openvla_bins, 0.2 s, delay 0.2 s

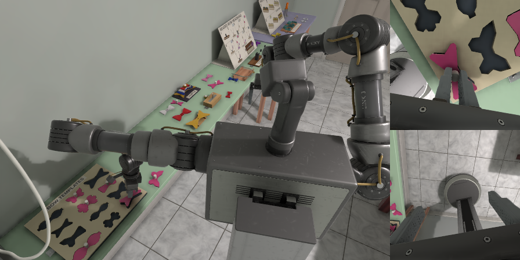R 289 -113 1095, 0 75 66, 98 13 -14, 110. L -290 281 1178, -18 77 61, -32 -63 71, 13. Base. Camera 1953, 0 -75 -66

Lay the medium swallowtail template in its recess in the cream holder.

128 128 128 128 128 128 255 128 131 131 128 128 128 0 128 128 128
